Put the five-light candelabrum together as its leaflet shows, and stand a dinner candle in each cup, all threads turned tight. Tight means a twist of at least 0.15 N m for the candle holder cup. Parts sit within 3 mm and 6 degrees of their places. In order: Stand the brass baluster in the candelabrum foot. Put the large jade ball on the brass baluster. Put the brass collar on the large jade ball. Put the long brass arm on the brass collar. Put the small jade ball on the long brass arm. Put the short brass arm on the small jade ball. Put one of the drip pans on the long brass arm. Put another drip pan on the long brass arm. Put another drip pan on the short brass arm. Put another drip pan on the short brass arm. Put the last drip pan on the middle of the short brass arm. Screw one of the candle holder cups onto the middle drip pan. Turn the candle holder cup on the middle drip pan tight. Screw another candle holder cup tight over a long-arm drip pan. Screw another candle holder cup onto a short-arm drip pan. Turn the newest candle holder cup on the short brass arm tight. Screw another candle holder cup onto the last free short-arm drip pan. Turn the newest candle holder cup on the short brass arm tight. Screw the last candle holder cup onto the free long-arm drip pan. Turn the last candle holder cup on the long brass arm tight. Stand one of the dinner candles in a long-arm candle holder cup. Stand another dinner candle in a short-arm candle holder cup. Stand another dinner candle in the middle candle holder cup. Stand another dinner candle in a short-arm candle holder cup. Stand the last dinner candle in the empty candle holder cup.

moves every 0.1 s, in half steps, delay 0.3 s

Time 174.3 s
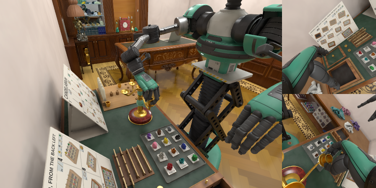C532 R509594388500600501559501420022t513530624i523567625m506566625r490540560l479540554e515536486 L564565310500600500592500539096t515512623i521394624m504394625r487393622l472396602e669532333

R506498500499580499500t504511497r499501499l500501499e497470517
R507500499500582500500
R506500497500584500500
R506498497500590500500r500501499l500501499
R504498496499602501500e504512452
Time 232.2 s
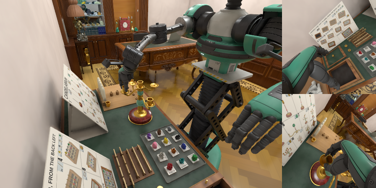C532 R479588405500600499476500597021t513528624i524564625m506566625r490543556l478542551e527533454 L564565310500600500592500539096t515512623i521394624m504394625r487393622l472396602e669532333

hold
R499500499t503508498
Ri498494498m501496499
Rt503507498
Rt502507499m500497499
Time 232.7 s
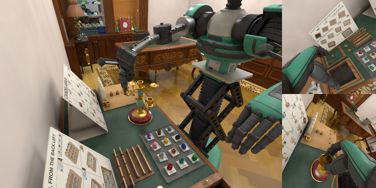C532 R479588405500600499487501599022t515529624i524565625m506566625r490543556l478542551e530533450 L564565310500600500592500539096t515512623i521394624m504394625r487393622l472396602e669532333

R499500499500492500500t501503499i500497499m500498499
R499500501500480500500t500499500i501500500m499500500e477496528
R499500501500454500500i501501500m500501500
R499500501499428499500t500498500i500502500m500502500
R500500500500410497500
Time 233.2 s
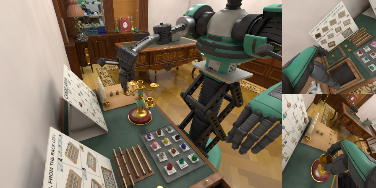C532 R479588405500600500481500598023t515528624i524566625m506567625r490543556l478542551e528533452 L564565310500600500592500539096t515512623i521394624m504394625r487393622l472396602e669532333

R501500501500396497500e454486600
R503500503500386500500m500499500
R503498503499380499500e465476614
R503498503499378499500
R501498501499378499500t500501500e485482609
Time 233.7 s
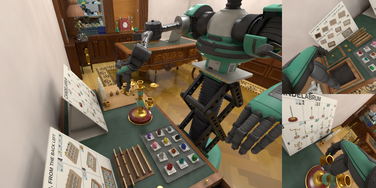C532 R479588405500600500416500555028t515525624i524568625m506568625r490543556l478542551e516530475 L564565310500600500592500539096t515512623i521394624m504394625r487393622l472396602e669532333

R501500501499380499500
R503502500499382499500
R504506501499384499500e504494568
R503504500499396499500
R500500500499408499500e504494527
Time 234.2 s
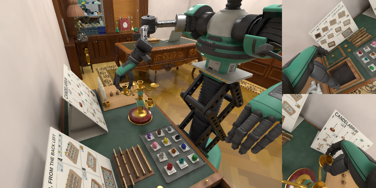C532 R480588406501600501411501454027t515526624i524568625m506568625r490543556l478542551e513527501 L564565310500600500592500539096t515512623i521394624m504394625r487393622l472396602e669532333

R500500500499414499500
R499498499499416499500
R499498499497416497500
R499498499499412499500m500498499e501548460
R499498501499402499500m500499499
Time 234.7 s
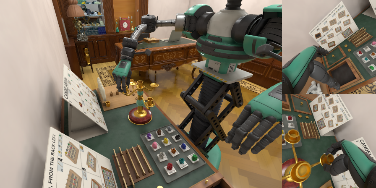C532 R480589406500600501474501404027t515526624i524568625m506569625r490543556l478542551e514528507 L564565310500600500592500539096t515512623i521394624m504394625r487393622l472396602e669532333

R500498500499394499500
R499498499499398499500
R499498499500408500500
R500498500500424500500m500500501
R500498500500454500500
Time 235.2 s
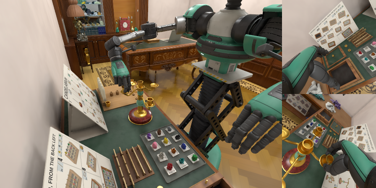C532 R479589406501600500554500416027t515526624i524568625m506567624r490543556l478542551e515536489 L564565310500600500592500539096t515512623i521394624m504394625r487393622l472396602e669532333

R500498500
hold
hold
R499500501500500503500t499502499
Rt499501500i500499500m501499500r500498505l501498504
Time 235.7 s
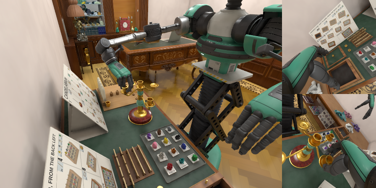C532 R480588406501600500580499440028t516525624i524568625m506567625r490543556l478542551e518534473 L564565310500600500592500539096t515512623i521394624m504394625r487393622l472396602e669532333

R497498503500510500500t500502500r500497510l501497508
R493496504500524500500t500506499i499498500m500497499r500498508
R491496506501550501500t501511498i499496499m500496498r500500501l500500501
R496498504501580501500t501512497i499495499m500494498r500500497
R499498504500598500500t501509498i499494499r500500497l501500497e489504627
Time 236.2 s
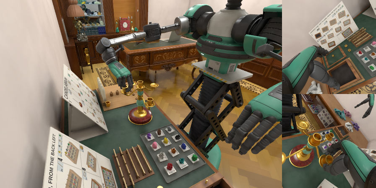C532 R479588406500600500575499434025t515527624i524567625m506567625r490540564l479539558e517535477 L564565310500600500592500539096t515512623i521394624m504394625r487393622l472396602e669532333

R500498503497604500500t500509498i499492498m500492498r500500497l501501498
R501498501499604501500l501501498
R501498501499600501500r500501497l500500498e502470568
R501500501499594501500l500500498
R501500501499590501500
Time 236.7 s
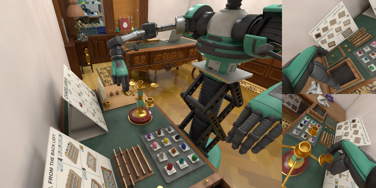C532 R479588406500600500506500400022t515530624i524567625m507566625r490541560l479540555e514535503 L564565310500600500592500539096t515512623i521394624m504394625r487393622l472396602e669532333

R501500501500590500500i499494499m499494498r500501498l500501498
R500498500500592500500t501509498i499495499
R500500500500602500500t501508498
R500500497501612501500t501507498m500495498r500501499l500501499
R500500497501618501500i499495499
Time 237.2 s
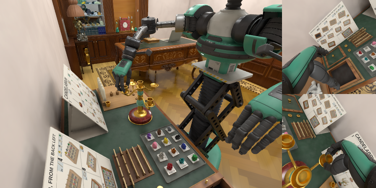C532 R479588406501600500433500426022t515530624i524567625m506566625r490542557l478541552e514529507 L564565310500600500592500539096t515512623i521394624m504394625r487393622l472396602e669532333

R499498496500620503500t501507498i499496499m500496499
R499498499499620501500t501508498e509510391
R499500499500620500500t501510498i499496499
R497500497501620499500
R499500496503620500500i500497499e540508380
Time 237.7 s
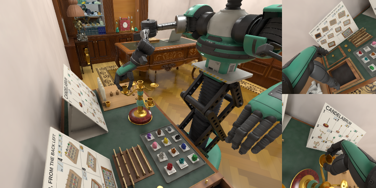C532 R479588406500600499401501517022t514528624i524566625m506565625r490543556l478542551e514532487 L564565310500600500592500539096t515512623i521394624m504394625r487393622l472396602e669532333

R499500499503608500500t503509498m500497499
R499500499500594500500t504508498i500498499e544492405
R499500499499582499500t504507498m500497498
R499500499500554500500
R499500499500524500500t504509498i499497499m500496498
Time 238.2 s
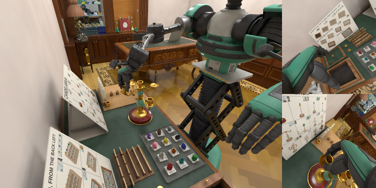C532 R479588405500600500458500591022t513528624i524566625m506566626r490543556l478542551e523534460 L564565310500600500592500539096t515512623i521394624m504394625r487393622l472396602e669532333

Ri499496499m500495498
Rt503507498
R499498501499498499500t502506499m500496499
R499500501499488499500t501503500i500499500m500499500e487494518
R499500501499474499500t500499500i500501500m500501500
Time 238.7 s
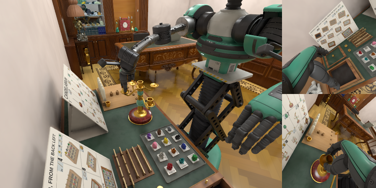C532 R479588405500600500482500598022t515529624i524566625m506566625r490543556l478542551e529533451 L564565310500600500592500539096t515512623i521394624m504394625r487393622l472396602e669532333

R497500500500446500500i500502500m500502500
R499500501500418500500
R500500503499396499500e447484601
R501500504499386499500i500499500
R503500503499382499500
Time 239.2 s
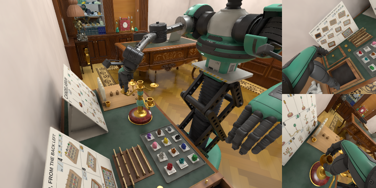C532 R479588405500600500449500586026t515527624i524568625m506568625r490543556l478542551e522532462 L564565310500600500592500539096t515512623i521394624m504394625r487393622l472396602e669532333

R501498501499382499500e474480608
R500498503499380499500t499502499
R500498503500380500500
R500498500499382499500t499503499e500490595
R500496497497384500500
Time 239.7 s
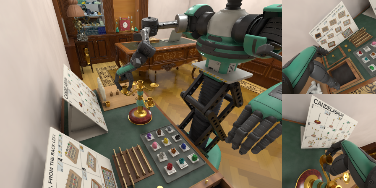C532 R479588405501600500400501501026t515526624i524567625m506568625r490543556l478542551e513527490 L564565310500600500592500539096t515512623i521394624m504394625r487393622l472396602e669532333

R500496497497392500500t499502500e506488558
R500502500499404499500i500499500
R499504501500412497500
R497506503500416497500
R497502500499416499500
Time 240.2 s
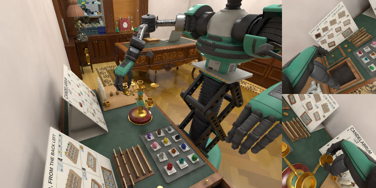C532 R480588406500600501442500418025t514528624i524567625m506568625r490543556l478542551e514525507 L564565310500600500592500539096t515512623i521394624m504394625r487393622l472396602e669532333

R499500499497414497500t500499500
R499496499497404497500e501550443
R497496500499394499500
R500500500497396500500
R499498499497406500500
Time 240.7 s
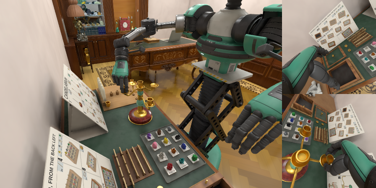C532 R479588406500600501514501401025t514527624i524567625m506568625r490543556l478542551e514533501 L564565310500600500592500539096t515512623i521394624m504394625r487393622l472396602e669532333

R499498499500416500500
R499496499501442501500
R501498499501474501500
Rt500502500
hold
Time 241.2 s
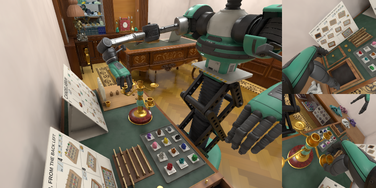C532 R479589406501600499578499438026t515526624i524567625m506568625r490543556l478542551e517535474 L564565310500600500592500539096t515512623i521394624m504394625r487393622l472396602e669532333

R499498501
Rt500502500
hold
R499498499t500502500
Rt500503499
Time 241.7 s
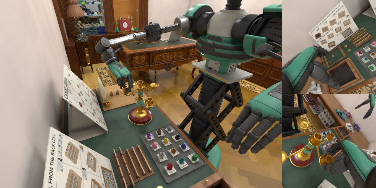C532 R479588406500600500580500440026t515526624i524567625m506568625r490543556l478542551e518534473 L564565310500600500592500539096t515512623i521394624m504394625r487393622l472396602e669532333

R500498500
hold
hold
R499498501500512500500t500499500i500501500r500498510l501497509
R496496504500530500500t500503500i500499500m500498500r500498509l501497508
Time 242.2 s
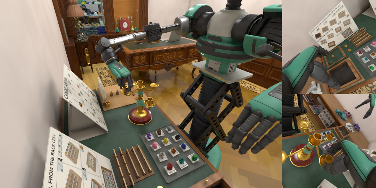C532 R479588406500600500580500440025t515527624i524567625m506568625r490543556l478542551e518534473 L564565310500600500592500539096t515512623i521394624m504394625r487393622l472396602e669532333

R496496504500560500500t501504499m500497499r500499505l501499504e481510596
R499498504499586501500r500500498l500501498
R501500504499602501500t500503499i499496499
R501500504500606500500t500504499r500500497l500500498e497488606
R501500501500602500500t500505499i499495499m500497499r500500497l500501498
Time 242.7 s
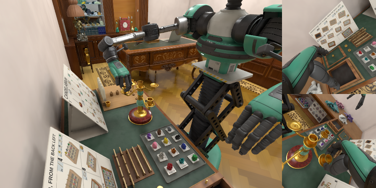C532 R478588406500600500552500415024t515529623i524568626m506567625r490541563l479540557e515536489 L564565310500600500592500539096t515512623i521394624m504394625r487393622l472396602e669532333

R501500499499596501500l500501498
R501500499499590501500t501506499r500501497l500501498
R501500499499590501500t502507499l500501498
R501500499500590500500i499496499m500497499r499501498l500501498
R499500499500594500500r499501498
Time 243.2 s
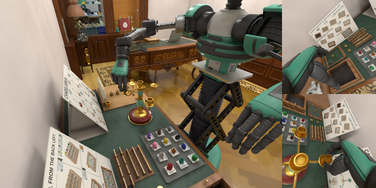C532 R479588406500600500470500405023t514529623i524567625m506566625r490541559l478541554e515531508 L564565310500600500592500539096t515512623i521394624m504394625r487393622l472396602e669532333

R499500499500604500500
R501500496499614501500
R502500493500620503500t506508498i499495499r500501499l500500499e497508411
R500500494501620501500
R500498494501620501500
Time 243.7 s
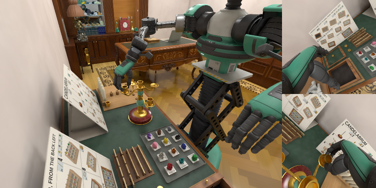C532 R479588406501600499408501460022t512529624i524567625m506566624r490542556l478542552e514530501 L564565310500600500592500539096t515512623i521394624m504394625r487393622l472396602e669532333

R499498496501620499500e520512383
R497500497501620499500
R499500499503616500500t504509498i499498499e540506386
R500502500503606500500
R501500501501596499500e550488399
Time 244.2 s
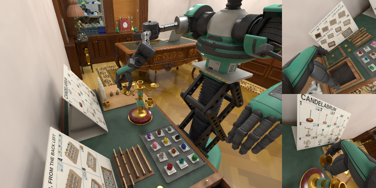C532 R479588405500600498419501559023t514528624i524564625m506567625r490543555l478542551e517533474 L564565310500600500592500539096t515512623i521394624m504394625r487393622l472396602e669532333

R504500501501570499500i500499500m500494498
R504498501500534500500
Rt499507499i500498500
hold
hold
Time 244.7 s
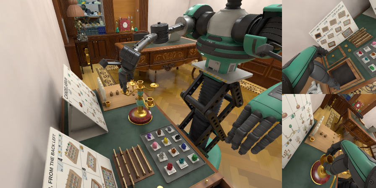C532 R479588405500600500476500597022t517530624i524566625m506568625r490543555l478542551e527532453 L564565310500600500592500539096t515512623i521394624m504394625r487393622l472396602e669532333

R501500501500492500500t500503499i500499500m500498500
R503500503500480500500t500500499i500501500m500501500
R501500504499452499500t500499500i500501500m500501500
R501500504499418499500t500499500i500502500m500501500e450488581
R500498503500396500500i500501500m500501500
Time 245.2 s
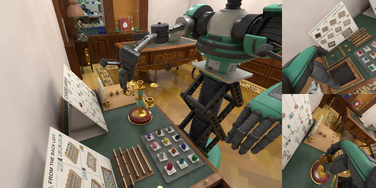C532 R479588405500600500471500596023t518529624i524566625m506568625r490543555l478542551e526533456 L564565310500600500592500539096t515512623i521394624m504394625r487393622l472396602e669532333

R501500504501386499500
R501498501500384497500m500499500e467478607
R500498503499384499500
R500498503497384500500t499502499
R500498503499384499500e493488602
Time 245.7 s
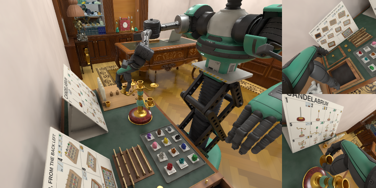C532 R479588406501600500408501540027t518527624i524567625m506569625r490543555l478542551e515529479 L564565310500600500592500539096t515512623i521394624m504394625r487393622l472396602e669532333

R499496501499384499500t498503499
R499496499497386500500
R499498499497392500500e505490554
R499502501497402500500
R499502501499410499500t500501500
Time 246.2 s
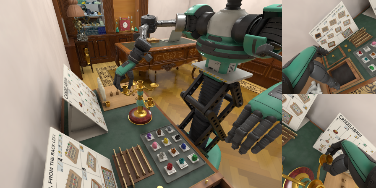C532 R480588406501600500417501444025t517528624i524568625m506568625r490543555l478542551e514526503 L564565310500600500592500539096t515512623i521394624m504394625r487393622l472396602e669532333

R499504501499416499500
R499500499499416499500m500499499
R499498499499416499500t501500500
R497496500499406499500e500550442
R497498500499394499500
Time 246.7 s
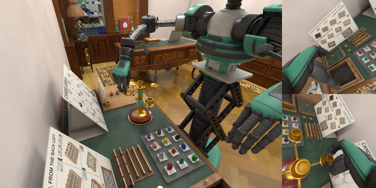C532 R479589406500600501482501402025t517529624i524568625m506569625r490543555l478542551e514529506 L564565310500600500592500539096t515512623i521394624m504394625r487393622l472396602e669532333

R499500499499392499500m500499500
R497500497497400500500
R499498499499418501500t499500500
R501496499500452500500
R500496500501482501500t499501500
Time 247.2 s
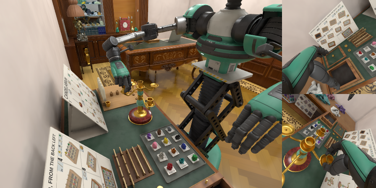C532 R479589406501600500563499422025t518528624i524568625m506568625r490543555l478542551e515536485 L564565310500600500592500539096t515512623i521394624m504394625r487393622l472396602e669532333

hold
hold
R496496501501512501500t497499500i500497500m500497500r500497511l501497509
R494494503501530501500t498502500i499498500m500499500r500497510
R494496503500560500500t498504499r500499505l501499505e483506592
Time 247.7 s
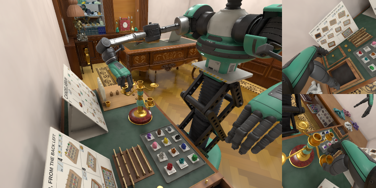C532 R479588406500600499578499437026t518527624i524568625m506568625r490543555l478542551e517535475 L564565310500600500592500539096t515512623i521394624m504394625r487393622l472396602e669532333

R497500506500586500500m500499499r500501498l501501499
R500500506500600500500i500497499r500500497
R501500504499602501500t501503500i499496499m500498500r500500497l500500498
R501500501499602501500t501504499i499495498m500496499r500500497l500500498e501474579
R501500499499596501500t502505499i499494499l500500498
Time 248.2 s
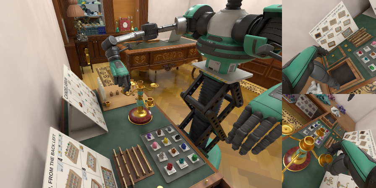C532 R478588406500600501534500406024t515529624i524568626m506568625r490541562l479540557e514536496 L564565310500600500592500539096t515512623i521394624m504394625r487393622l472396602e669532333

R500500500499590501500t502505499i499495499r500501497l501501498
R501500501499590501500t503506499l501501498e503500517
R503500500500594500500t504507499i499494499m500497499r500501498l500501498
R501498499500598500500r500501498l500500498
R500498497501606501500m500496499l500501498
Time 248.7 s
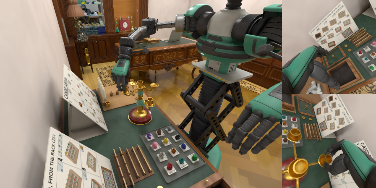C532 R479588406501600500454500411023t514529624i524567625m506566625r490541558l479541553e515531509 L564565310500600500592500539096t515512623i521394624m504394625r487393622l472396602e669532333

R501500496501616501500r500501499
R500500497501622501500t502508498
R499500499501618501500t503508498i499496499
R500498497501580501500
R501500499501536501500
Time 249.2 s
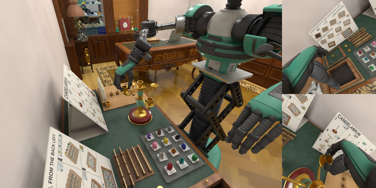C532 R479588406501600499401501485023t513528624i524566626m506566625r490542556l478542551e514534495 L564565310500600500592500539096t515512623i521394624m504394625r487393622l472396602e669532333

hold
Rt505509498
hold
hold
hold
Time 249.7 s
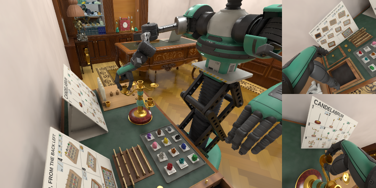C532 R479588406500600499402500521023t514528624i524566625m506566625r490543556l478542551e515536486 L564565310500600500592500539096t515512623i521394624m504394625r487393622l472396602e669532333

hold
Rt506509498
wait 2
R500502500500514500500t506512497i499494498m499495498e502494487
R500502500500528500500t506523492i498489496m499490496r500500501l500499501
R500500500501554499500t505534485i497484494m499485493
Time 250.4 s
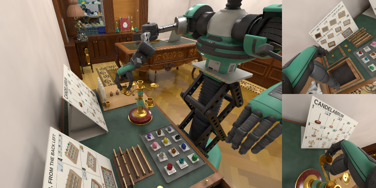C532 R480588406500600499402500520023t515528624i524566625m506566625r490543556l478542551e515536486 L564565310500600500592500539096t515512623i521394624m504394625r487393622l472396602e669532333

R500500500501576499500t504534485i497484494m500484493r499500500
R501500501500588500500t504535484i498483494m500483493l500500499e524504418
R503500503501590501500l500501499e527480416
R501500501501590501500t506533485i498485495r500501499e534476414
R501500501500584500500t507531487i496486495m499483493
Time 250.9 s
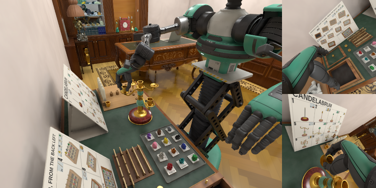C532 R479589405501600499424501564020t516530624i524564625m507566625r490542557l478541552e518536472 L564565310500600500592500539096t515512623i521394624m504394625r487393622l472396602e669532333

R503500503500556500500t510527489i496489496m499484493e529492447
Rt512525491i497490497m499485495
Rt513523492i497491498m498486495
Rt513522493
Rt510516495i498493498m499490496
